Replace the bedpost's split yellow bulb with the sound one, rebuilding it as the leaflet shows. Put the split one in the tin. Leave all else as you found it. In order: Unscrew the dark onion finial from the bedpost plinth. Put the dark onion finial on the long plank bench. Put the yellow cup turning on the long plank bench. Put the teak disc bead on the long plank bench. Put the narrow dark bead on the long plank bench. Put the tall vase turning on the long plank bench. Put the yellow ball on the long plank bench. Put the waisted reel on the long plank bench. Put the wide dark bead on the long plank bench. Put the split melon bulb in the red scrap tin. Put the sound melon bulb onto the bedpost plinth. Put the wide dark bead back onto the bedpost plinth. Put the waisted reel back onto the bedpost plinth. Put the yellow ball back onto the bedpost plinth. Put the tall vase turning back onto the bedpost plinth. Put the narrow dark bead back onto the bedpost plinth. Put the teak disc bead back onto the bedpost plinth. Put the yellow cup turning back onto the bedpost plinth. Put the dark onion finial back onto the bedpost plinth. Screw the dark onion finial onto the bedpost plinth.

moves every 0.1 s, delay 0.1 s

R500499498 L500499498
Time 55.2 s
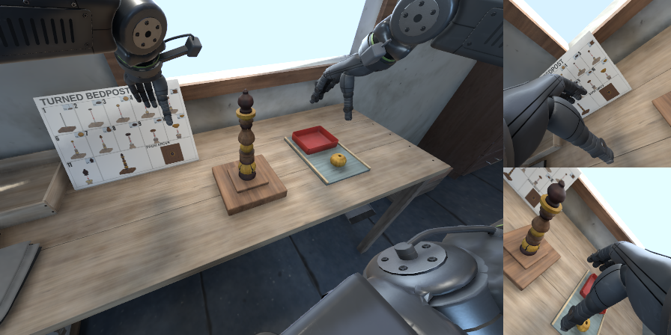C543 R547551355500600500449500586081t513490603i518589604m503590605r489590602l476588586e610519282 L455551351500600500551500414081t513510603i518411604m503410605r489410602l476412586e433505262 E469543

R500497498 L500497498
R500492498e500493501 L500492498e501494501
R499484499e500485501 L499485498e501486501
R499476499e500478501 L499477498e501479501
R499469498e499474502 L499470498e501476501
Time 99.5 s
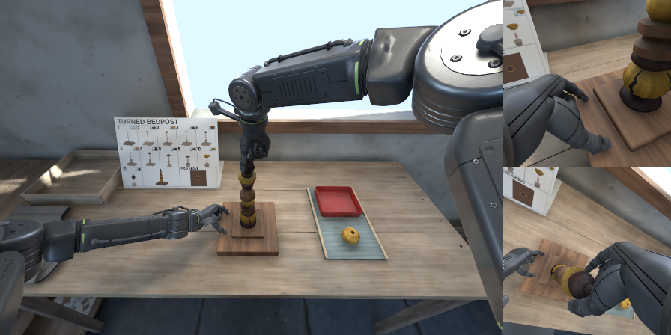C542 R501586348470587462554549569032t513509605i513570606m505537562r492534555l482533550e557515300 L480652348558582498495500400043t515499605i514423606m505464561r492466555l482467549e400581288 E500542

R505500494500575500500
R505500494501575500500
R504500493501576499500e484490493
R502500493500572499500e482491493
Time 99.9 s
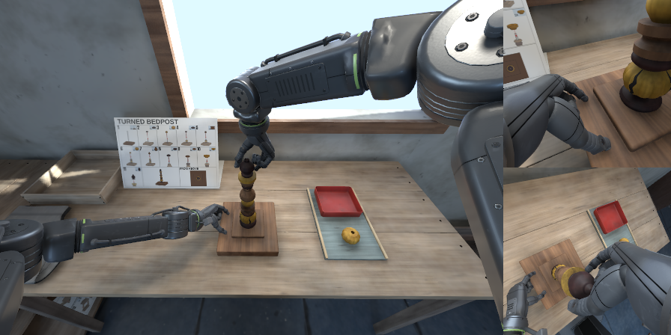C542 R501586347452587498587548504032t513509605i513570606m505537562r492534555l482533550e554511298 L480652348558582498495500400043t515499605i514423606m505464561r492466555l482467549e400581288 E500542

R501499495500552500500e485494495
hold
R501499499500511500500
hold
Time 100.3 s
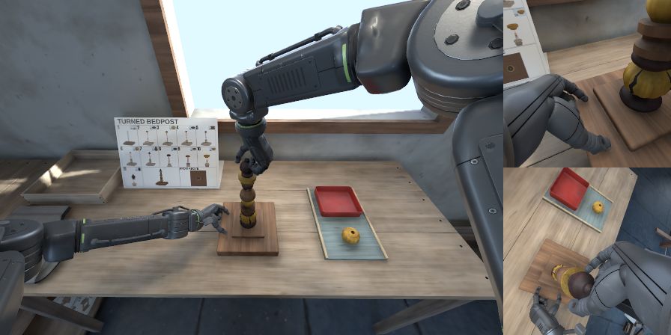C542 R501586347454588514584548474032t513509605i513570606m505537562r492534555l482533550e551509297 L480652348558582498495500400043t515499605i514423606m505464561r492466555l482467549e400581288 E500542

R501500499
hold
Rt500506500i500495500
R501499499t500511500i500489500
Rt500512500i500488500
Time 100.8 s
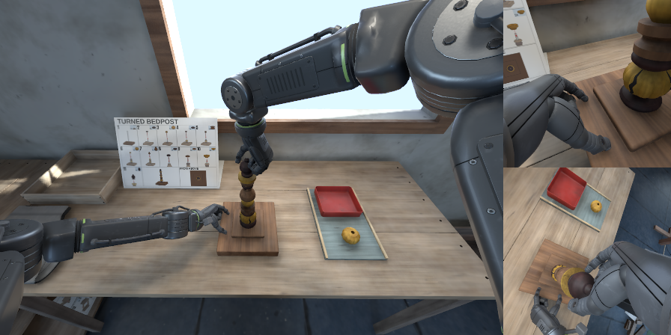C542 R501586347454588514584548474025t513513605i513565606m505537562r492534555l482533550e550509297 L480652348558582498495500400043t515499605i514423606m505464561r492466555l482467549e400581288 E500542

Rt500501500i500496500
R502500500500487500500t500505499i500497499m500500499l500500499
R502500502500464500500t500511497i501491497m500500497r500500498l501500498
R501500504500443500500t501517496i502486496e514510508
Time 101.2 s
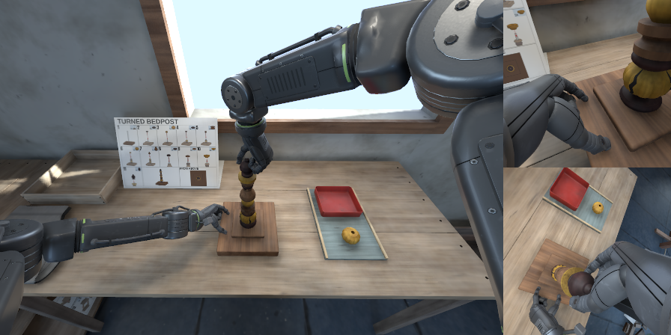C542 R501586347452588504587548493021t513515604i513561605m505537560r492534554l482533549e552510297 L480652348558582498495500400043t515499605i514423606m505464561r492466555l482467549e400581288 E500542

R500500505500432500500t500515497m500500497r500500497l501500498e515512509
R499500505500427500500t500518496i502484496m500500497l501500498e515514509
R498500505500426500500r500500498e514516510
R497500505500425500500m500500497r500500498l500500498e512518510
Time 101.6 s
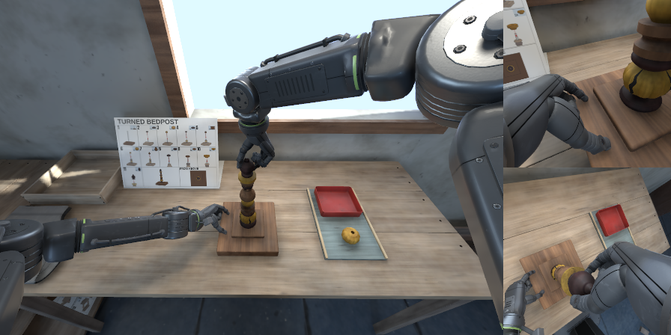C542 R501586348461587471570548552020t513516604i512561605m505537557r492534552l483533547e557514300 L480652348558582498495500400043t515499605i514423606m505464561r492466555l482467549e400581288 E500542

R496500504500425500500r500500498l500500498e510519510
R495499502500425501500e508520511
R495500501500425501500m500500498r500500498l500500498e506521511
R494500499500425501500e504522510
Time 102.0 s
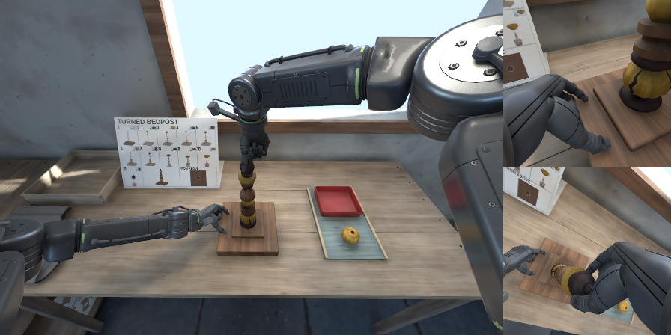C542 R500586348497587451507549587021t513515604i512560605m506537555r492533550l482533545e560521304 L480652348558582498495500400043t515499605i514423606m505464561r492466555l482467549e400581288 E500542

R494500498500425500500e501522509
R495500497500425500500m500501498r500501499l500501499e499522509
R496500496500424500500e497517507
R497499494500424501500e495511505
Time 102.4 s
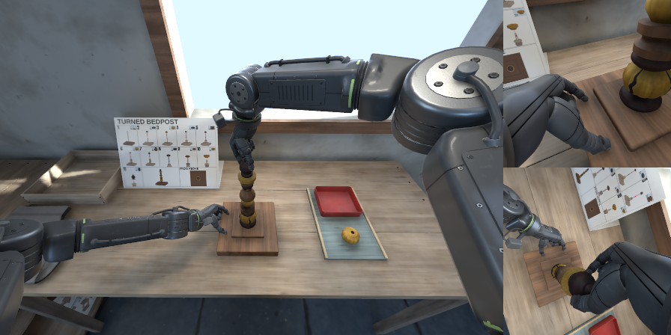C542 R500586348535587465439549562021t513515604i512560605m506538553r492534548l482534543e560527306 L480652348557582498496500400043t515499605i514423606m505464561r492466555l482467549e400581288 E500542

R497500493500425501500e492504502
R499500493500425501500r500501499l500501499e491500501
R500500493500425500500e490497499
R501499493499424500500e491495498
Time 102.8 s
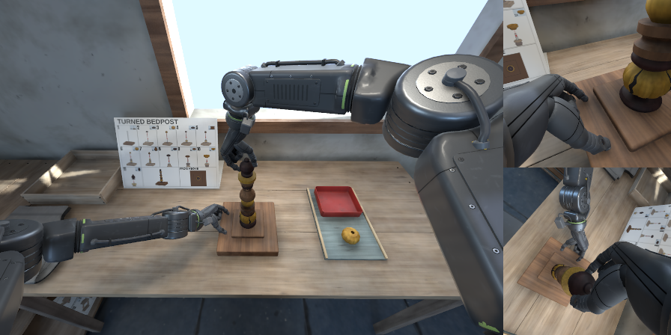C542 R499586347549587504413549494021t513515604i512560605m506538552r492535547l482535543e558527306 L480652348558582498496500400043t515499604i514423606m505464561r492466555l482467549e400581288 E500542

R503499493499424500500e492494498
R504500493499425500500r499501500e494492497
R505500494500425500500e495490496
R506499495500425500500e496488495
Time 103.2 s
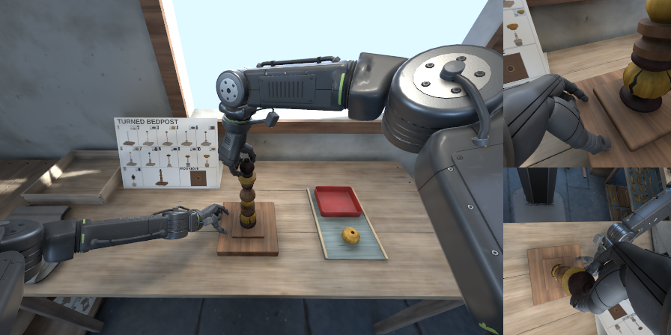C542 R500586347525587542455549425021t513515604i512560605m506538552r491536547l482535542e556524305 L480652348558582498495500400043t515499605i514423606m505464561r492466555l482467549e400581288 E500542

R507499497499424500500e498490495
R507497498499425500500e499489495
R507496500499425500500e499488494
R506496500500438500500e499488494
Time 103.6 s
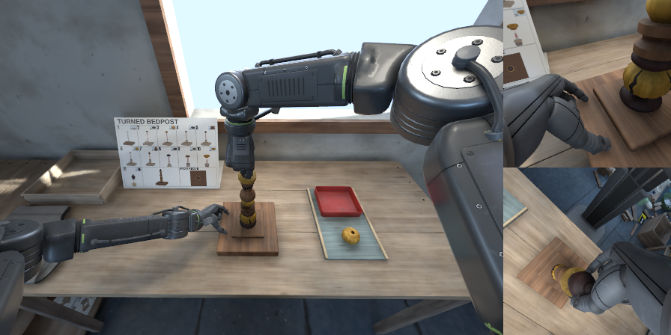C542 R501585347485587546527549417021t512516604i512560605m506538552r491536547l482535542e556520303 L480652348558582498495500400043t515499605i514423606m505464561r492466555l482467549e400581288 E500542

R504498500500460499500
hold
hold
R501499499
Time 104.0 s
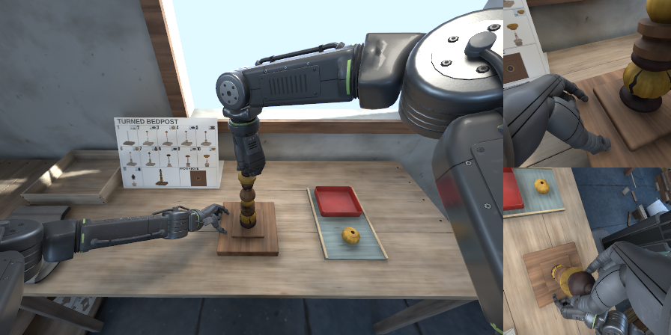C542 R501585347474588541547548426021t512516604i513560605m506538552r491536547l482535542e556518302 L480652348558582498495500400043t515499605i514423606m505464561r492466555l482467549e400581288 E500542

hold
L501499499500500500500
hold
hold
hold
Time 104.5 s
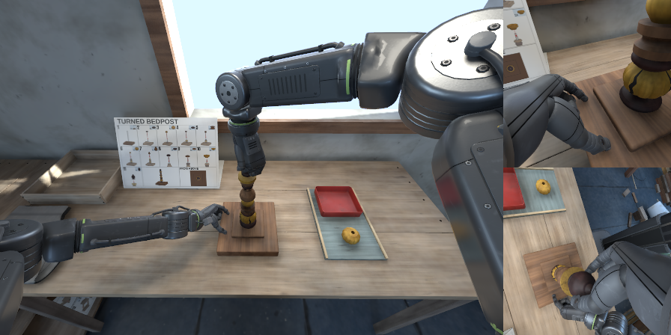C542 R501585346475588541547548426021t512516604i513560605m506538552r491536547l482535542e556518302 L480652348558582498495500400044t514499604i513422606m505464561r492466555l482467549e400581288 E500542

R501495498e498497498
R501489499e496492495 Lt498502500i499498500
R502479498e492483490 Lt499506500i500494499m500500501l500501501
R505472496500503500500e492476485 Lt499509500i500492499r500501501
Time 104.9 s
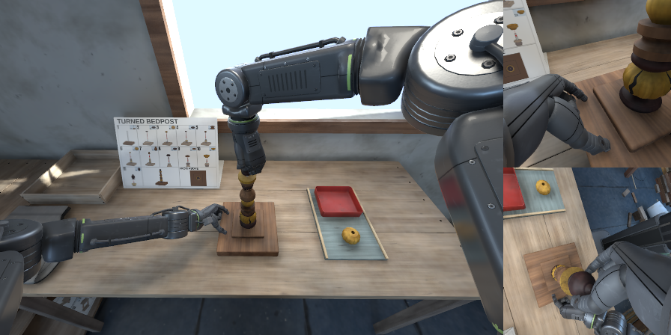C542 R501581346475588541547548426021t512516604i513560605m506538552r491536547l482535542e555515300 L480652348558582498496500400050t513503605i513418605m505464562r492466555l482467550e400581288 E500542

R516475487500519500500e508476484 L499497499t499508499i500493499
R529485477500538500500e528483487 L497493498
R541500469500552501500e542486486 L493483499500500501500t500501500
R547512465500558501500 L491474499
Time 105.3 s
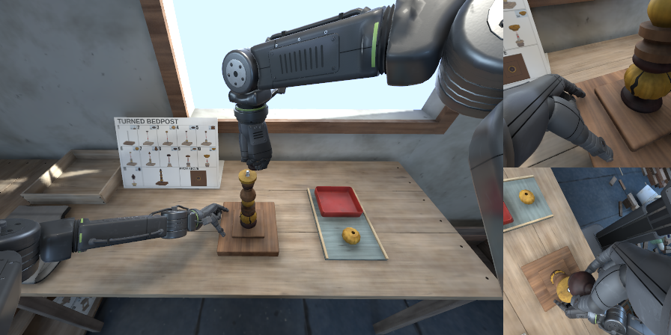C542 R509576341489587547521549415021t512516604i513560605m506538552r491536547l482535542e562507295 L479650348557582498495500400058t513509604i513413604m505464562r492467555l482468550e399579288 E500542

R549522464500560500500e549496487 L489464500
R547528464499561500500e553508492 L488458499
R544534467499561500500e556521497 L491454499
R541540470499561500500e555531500 L496453499
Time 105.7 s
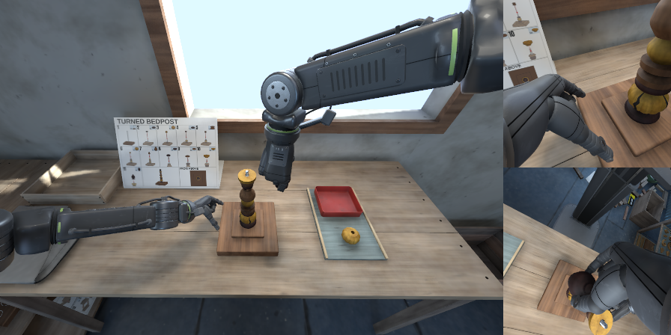C542 R527586329525587542455549425021t512516604i513560605m506538552r491536547l482535542e578508291 L475635348557582498496500400058t513509604i513413604m505464562r492467555l482468550e394569287 E500542

R537546474500561500500e551538502 L501452500
R532552478500561500500e546544503 L504451500
R526556482500561501500e540550505 L505451499
R520560487500560501500e533554506 L506452499
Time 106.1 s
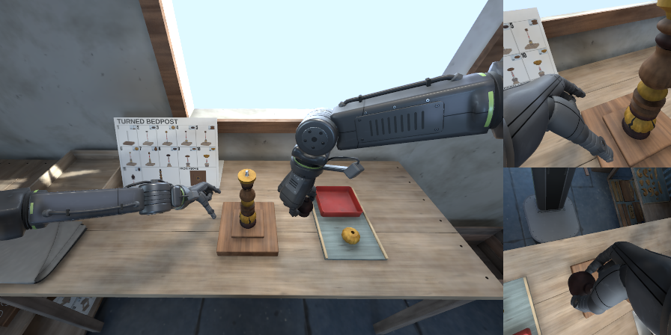C542 R537601322545587520421549464021t512516604i513560605m506538552r491536547l482535542e594521292 L475621348557582498496500400058t513509604i513413604m505464562r492467555l482468550e392558286 E500542

R514563491500560501500e525555507 L506452499
R510565495500561500500e517556508 L506452499
R506566498500561500500e511554508 L506451499
R503566501501561500500e503547509 L506451499
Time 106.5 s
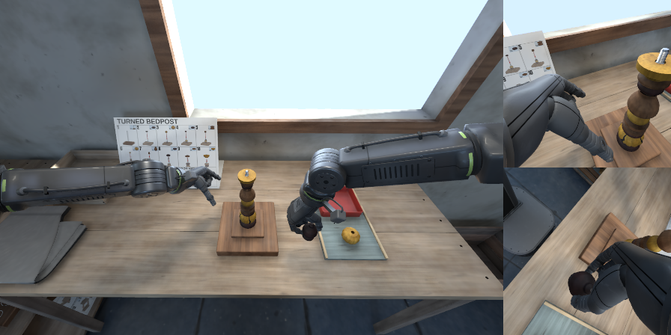C542 R541625319546587482418549530021t512516604i513560605m506538552r491536547l482535542e601540294 L477604349557582498496500400058t513509604i513413604m505464562r492467556l482468550e391547285 E500542

R502566502501561500500e501549507 L507452499
R502566502501561500500e500551504 L511453498
R503561501501561500500e499547502 L520460498
R504554501502558500500 L529468498
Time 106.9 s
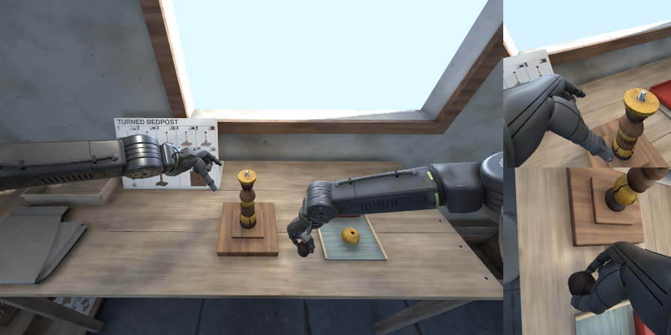C542 R541644318528587459451550571021t512516604i513560605m506538552r491536547l482535542e601556296 L481591348557582498496500400058t513509604i513413604m505464562r492467556l482468550e393539285 E500542

R503539501502541500500 L535481498
R501525500501523500500 L536492498
R500514500 L530500498
R500508500 L521502498e515499514
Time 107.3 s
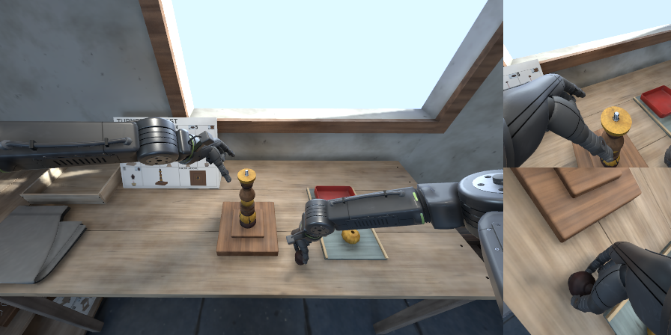C542 R541655318512587452479549584021t512516604i513560605m506538552r491536547l482535542e600563296 L492586348557582497495500400058t513509604i513413604m505464562r492467556l482468550e400536291 E500542

R500504500 L511502498e509499508
R499502499501500500500 L505500498e505498504
hold
hold
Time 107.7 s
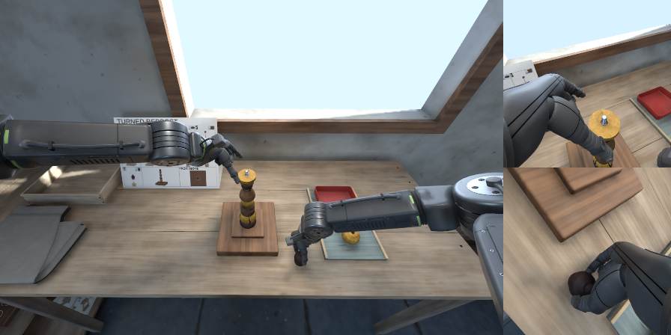C542 R541656319512587453480549585021t512516604i513560605m506538552r491536547l482535542e600564296 L495587348557582498495500400058t513509604i513413604m505464562r492467556l482468550e402536293 E500542

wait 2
Rt503518496
hold
R499500499 L499500498
hold
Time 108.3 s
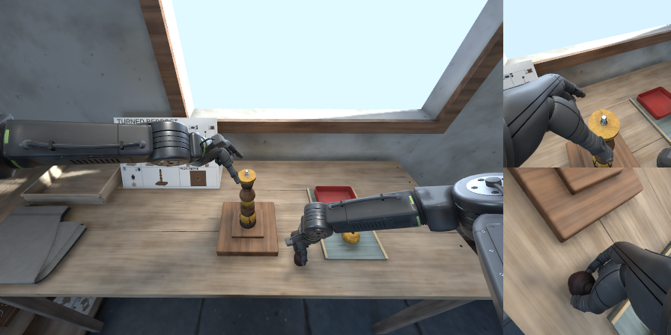C542 R541656319512587453480549585021t513516604i513560605m506538552r491536547l482535542e600564296 L495587348557582498495500400058t513509604i513413604m505464562r492467556l482468550e402536293 E500542

hold
hold
R500499499t501513498i502489498 L508508499t500497501i500503501
Rt500505499i500496499 L515517499t500492501i500508501
Rt500499500i500501500 L516521499t500489501i500512501
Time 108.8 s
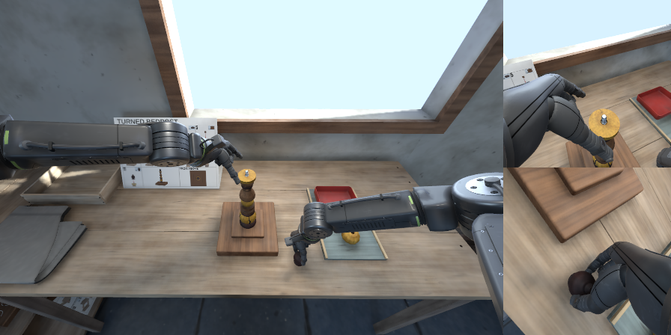C542 R541656319512587453480549585022t513515604i513561605m506538552r491536547l482535542e600564296 L496589348557582497495500400053t513506605i513417606m505464562r492467556l482468550e403537294 E500542

Rt500499500 L511518499t500489500i500511500
Rt500498500i500501500 L505511498t500491499i500510499
Rt500498500i500502500 L502505498t500491499i500510499
Rt500495500i500506500m500500502r500499501l500500501 Lt500489500i500511500
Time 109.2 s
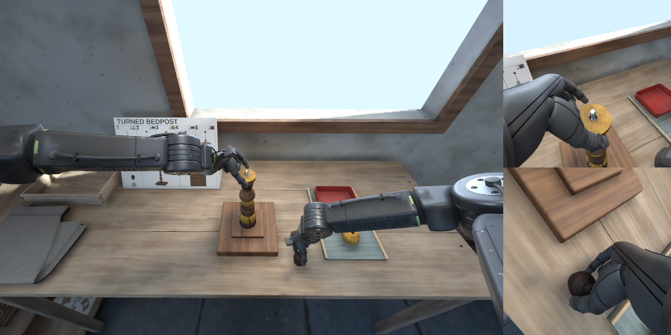C542 R541656319512587453480549585025t513513604i512563605m506538552r491536547l482535542e599564296 L499594347557582497495500400035t513494605i513430605m505464562r492467556l482468550e405540296 E500542

Rt500490500i500511500m500499505r500499504 Lt500493500i500502500
R500499499t500488500i500514500r500499503l500499503 Lt500495500i501505500
Rm500500505r500499506l501498505 Lt500490499i501513498m500500498r500500498l501499498
Rm500500505 Lt501485498i502518497m500500497
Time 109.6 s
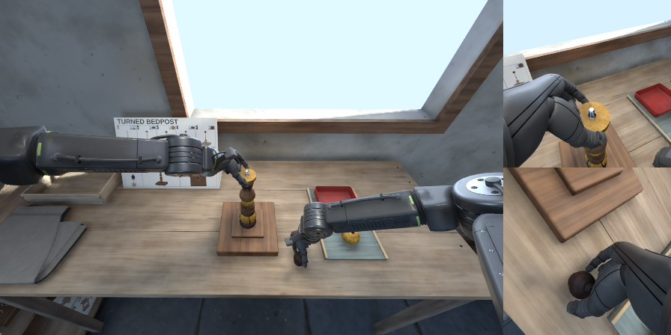C542 R541656319512587453480549585042t513501604i512575605m506537558r491534551l482534546e600564296 L499594348557582498495500400030t513491605i513433605m505464562r492467555l482467550e405540297 E500542

Ri500505500l500500503 Lr500500497
Rt499502500i500502500m500500503r500500502l500500503 Lt501482497i502518497m500500497l500500498
R500495499i501500500m500500502 L500495499r500500498
R500489499t500507501i501494500m500499500l501500501 L500488498m500500497r500500498l500500498
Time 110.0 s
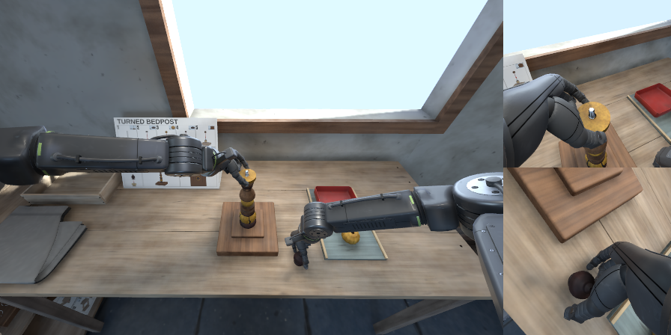C542 R541656319512587453480548585043t513501604i512576606m506537562r491534555l482533549e600564296 L499594348557582497495500400029t513490604i513434605m505464558r492467552l482467547e405540297 E500542

R500476499t501512500i501488500m500500497r500500498l501500498 L499473498e500482495
R500463499t501517499i501483499m500500497 L499458497m500500497r500500498l500499498e500474492
R499452500t500498500i499503500m500500501r500500501l500500501 L490455493e492474485
R496444503t499494500i499508500 L475463487500501500500i501518497m500500498r499500498l500499498e478482475
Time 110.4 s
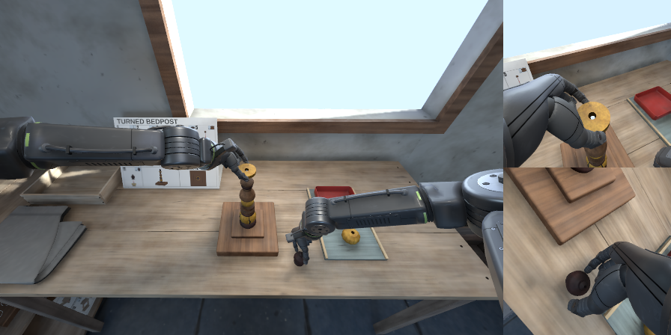C542 R541648318511588453480548585023t513514604i514563605m506537560r491534554l482533548e602558295 L499585347557582498496500400029t513490604i513434605m505464555r492467550l482466545e404533294 E500542

R493445507501501501500t499492500 L458484481e465497466
R490451510503502502500 L446505477500502499500e458512460
R487458512506503503500 L441523475500502499500m500499499r500499499l500499499
R486464514509505505500 L442535475500503500500
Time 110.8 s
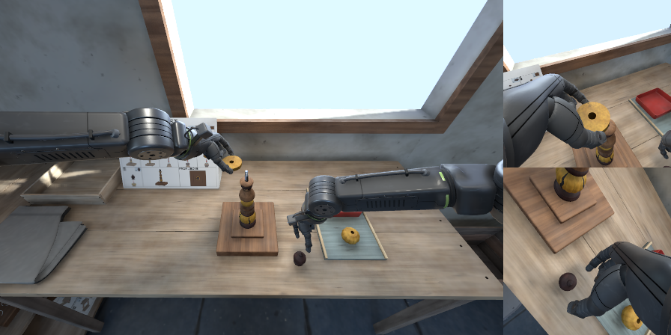C542 R538629322509589456480545587036t512506604i513573605m506536562r491534556l482533550e604550294 L483581341557582497494501400029t513490604i512434605m505463554r491467548l482465544e391535282 E500542

R484463518512506507500 L446544476
R481459522514507508500 L452551477499503500500
R478454525515508509500e495481501 L459557480t500483498r500499499
R476451527516508509500e492482503 L466563484
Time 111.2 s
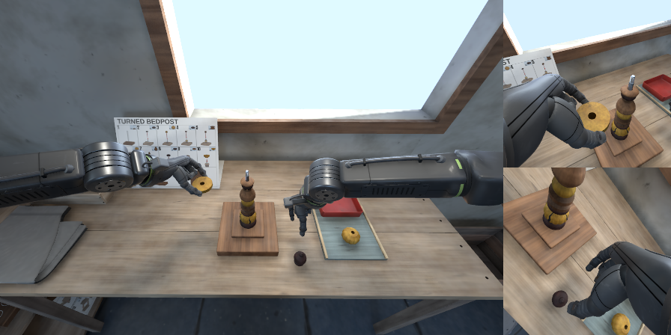C542 R532616330498595469484530594036t512506604i513573605m506536562r491534556l482533550e604545293 L466597334558582495491500400030t513490604i512434605m505463553r492466548l482464543e380546268 E500542

R476450527515508509500e492482503 L474568488
R476451527515508508500e491483504 L481571491500500501500
R479456523515508508500 L489572494
R483465519515508509500 L495573495
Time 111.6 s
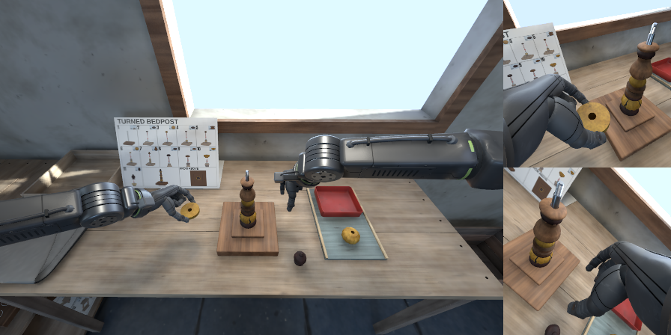C542 R524600340488598487491512599036t512506604i513573605m506536562r491534556l482533550e601539294 L459620331557582495491500400030t513491604i512434605m505463553r492465547l482464543e379555266 E500542

R482471515513507508500 L499574496
R478475514510505506500 L500574497
R468480512507503504500 L500569498
R456487510e462493521 L500560499
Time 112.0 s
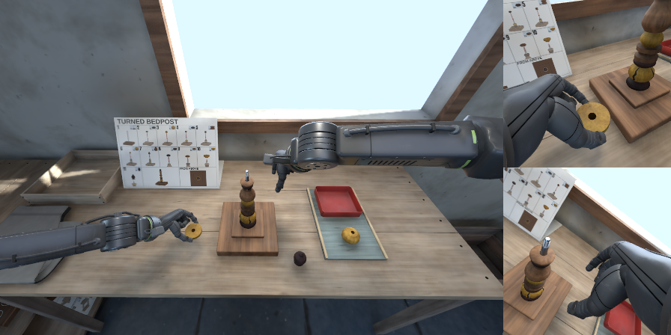C542 R517592345480598499497500600036t512506604i513573605m506536562r491534556l482533550e597537297 L458642331557582494490500400030t513491604i512434605m505463553r492465547l482464543e382570269 E500542

R455495506e459495521 L500546499
R462500503 L500532499
R476502500 L501518499
L502508499
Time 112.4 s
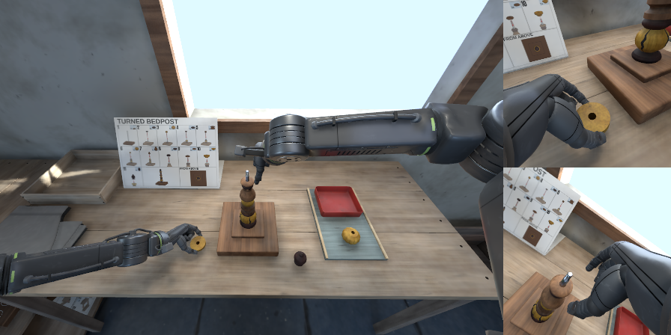C542 R504590347480598501498498600036t512506604i513573605m506536562r491534556l482533550e586536303 L458657330557582494491500400030t513491604i512434605m505463553r492465547l482464543e385579269 E500542

R497500498
hold
hold
hold
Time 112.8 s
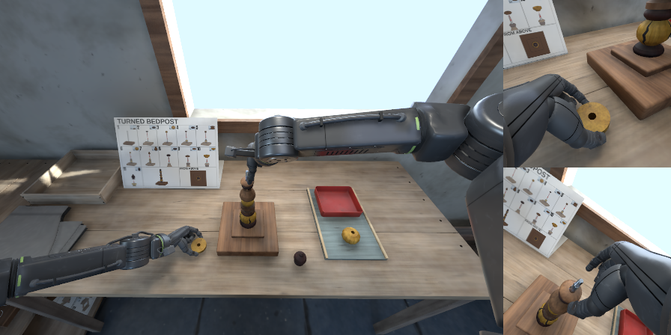C542 R502591347479598502498498600036t512506604i513573605m506536562r491534556l482533550e584536303 L458658331557582495491500400030t513491604i512434605m505463553r492465547l482464543e385580269 E500542

hold
hold
hold
R502500499
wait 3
R499509499t501504500i500497500 L500499499t500487499i501512499r500499500
R497519499t501505500i500496500 Lt500496500i500504500
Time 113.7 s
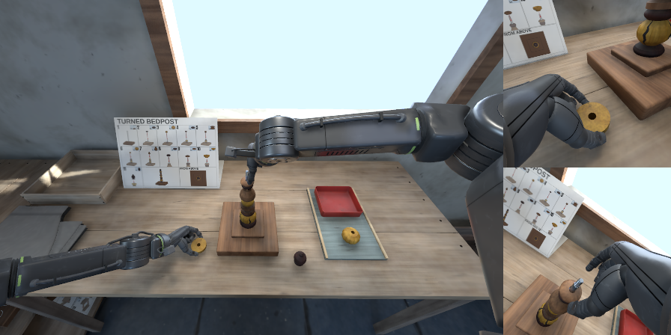C542 R502592347479598502498498600035t512507604i513572605m506536562r491534556l482533550e584537303 L458658331557582495491500400030t513491604i512434605m505463553r492465547l482464543e385580269 E500542

R497523500t500505500i500496500 Lt500501500i500499500r500501500
R498520500t500504500i500495500 Lt500501500i500499500r500501500
R500513499t500504500i500495500 Lt500502500i500498500
Rt500504500i500495500 L501499499t500502500i500498500
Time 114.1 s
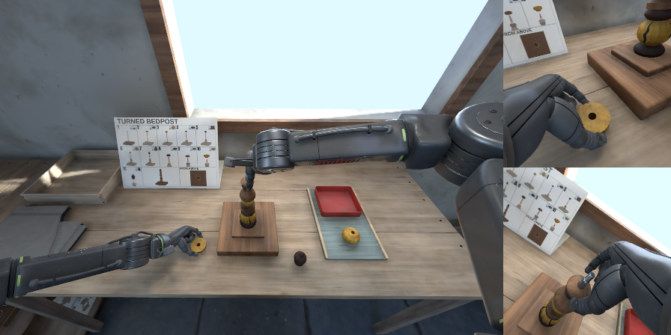C542 R501598348479598502498498600026t513512604i513566605m506536562r491534556l482533550e583541305 L458658331557582495491500400033t513493605i512432605m505463553r492465547l482464543e385580269 E500542

Rt500504500i500495500 Lt500506500i500493500m500500502r500500501l500500501
R501500499t500504500i500495500 Lt500510500i500489500m500500505r500502502l500502502
Rt500501500i500497500r500500499 Lt500511500i500487500r500501505l501502505
Rt500506499i501494499m500500499r500500498l500500498 Lt500507500m500500505l500501503
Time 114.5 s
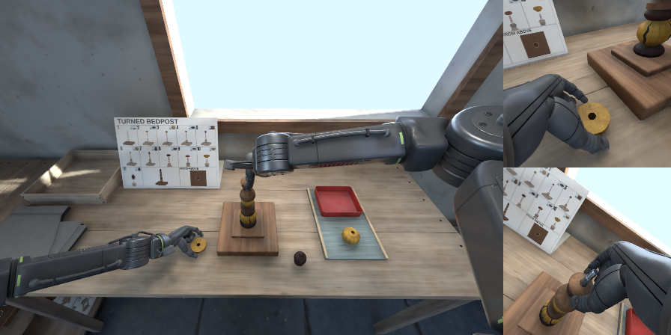C542 R501599348479598502498498600023t513514605i513563606m506536562r491534556l482533550e583541305 L458658331557582495491500400049t513502605i512420606m505463557r492467550l482466545e385580269 E500542

Rt500508499i501493499m500500497r500500497 Lm500500504r500500503
Rt500509499i501491499l501500498 Lm500501504r500500502l500500501
Rm500500497r500500498l501500498 Lr500500502
Rm500500497r500500498 L501499499r500499503l501501503
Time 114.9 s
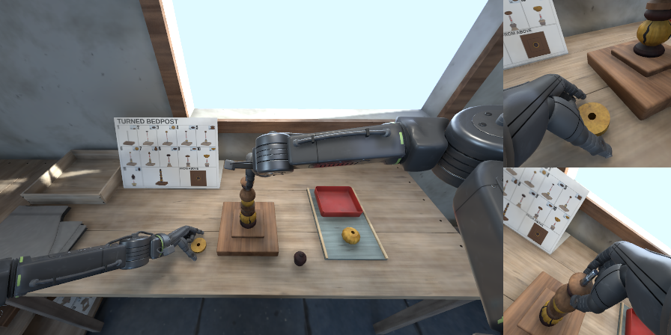C542 R501599348479598502498498600021t513515605i513562606m506537559r491534553l482533548e583541305 L458658331557582495491500400053t513505605i512416605m505464562r492467553l482466548e385580269 E500542

Rr500500498l500500498 Lr500500502
Rm500500497r500500498l500500498 Lr500500501
hold
Rr500501498l500501498
L501499499
hold
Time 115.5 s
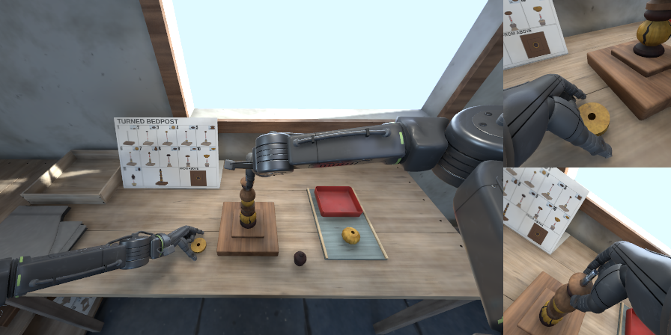C542 R501599348479598502498498600021t513515605i513562606m506537555r492535549l482534544e583541305 L458658331557582495491500400053t513505605i512416605m505464562r492467555l482467550e385580269 E500542

hold
R501490498t501508499m500501499r500501499 L498495500t500495500i500504500
R501478498e500486497 L495489500t500489500i500509500
R501459498t501510498i501491498e501476494 L490479500t500489500i500510500
R503446497t500507499i500494499e503471491 L487470500t500498500i500501500
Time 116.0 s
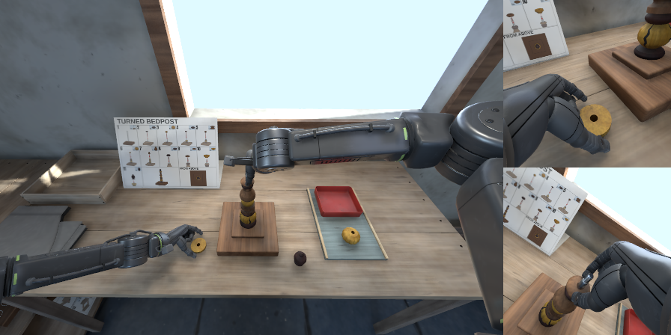C542 R501593347479598502498498600011t514522604i514554605m506538554r492535549l482534544e583537304 L457655331557582495491500400039t513496605i512425606m505464562r492467555l482467550e384577268 E500542

R517451495i500496499e516477486 L490460500t500496500i501504500m500500499r500500499l500500499
R532466493t499499501i499500501m500499508r500498507l500499506e529487482 L497454502t500499500i500500499m500500501r499500500l499500500
R531484494t499500501i499500501 L502464501i500502499l500500501
R521494496t499501501i499499501 Lt500498500i500502500m500500501r500500501l500500501
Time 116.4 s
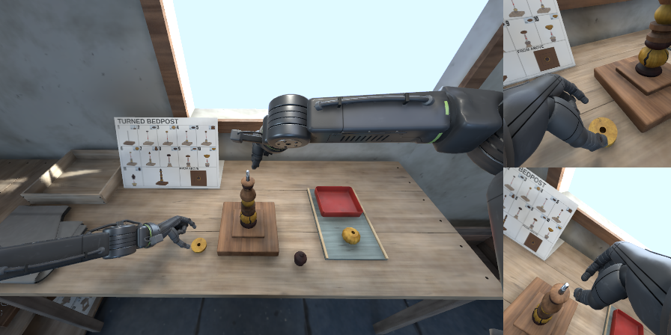C542 R508580346479598502498497600007t513525604i513552605m506536560r492534554l482533549e591532299 L455642332557582495491500400036t513494605i512427605m505464563r491467555l482467550e381566268 E500542

Rt499503501i500496501 Li500505501m500500499r500499500l501500500
Rt500504500i501496500 Lt500502499i500501500m500500499
Rt500505500i501494500 Lt500502500i500500499
Rt500505500i501494500 Lt500496500i500505500r500500499l500500499
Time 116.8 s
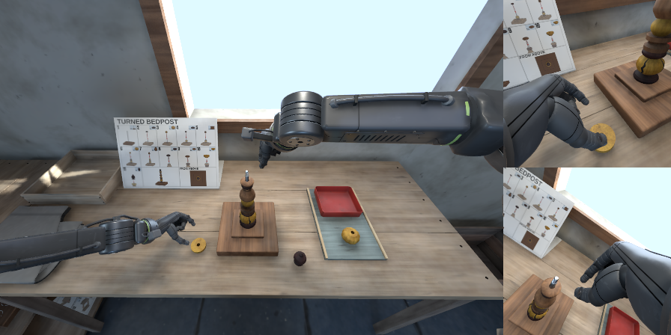C542 R510580346479598502498498600000t513529605i514547606m506537562r492533555l482533550e592532298 L455641332557582495491500400036t513495605i513429605m505464562r491466555l482467550e381565268 E500542

Rt500505500i500495500 Lt500499500i500501500r500501500l499500500
R503501499t500497500i499504500 Lt500499500i500499500l500500501
R507506501t500490500i499513500 Lt500500499r500500501l500500501
R507514503t500484500i499519500 Lt500499500
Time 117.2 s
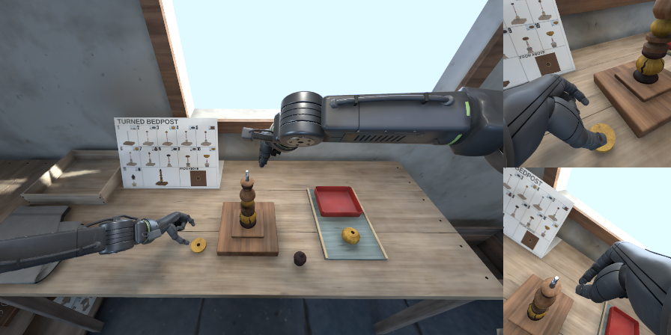C542 R510581346479598502498498600002t512528605i513549607m506537562r492533555l482533550e593532298 L455641332557582495491500400033t513492605i513430605m505464562r491467555l482467550e381565268 E500542

R496524504t500482500i499520499
R484529504t500482500i500518499
R476524502
R476515500
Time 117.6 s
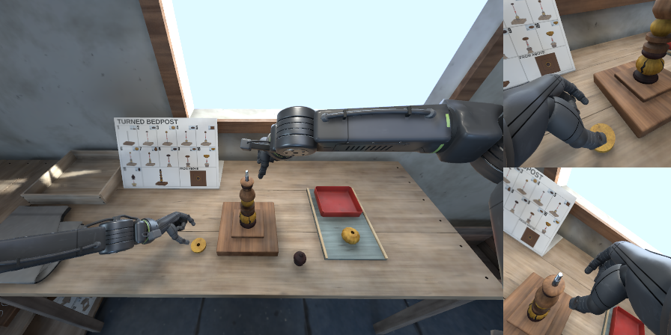C542 R506590348479598501498498600035t512507605i513572606m506537562r492533555l482533550e589536301 L455641332557582495491500400032t513491605i513429605m505464562r491466556l482467551e381565268 E500542

R484507499
Lt500501500
hold
hold
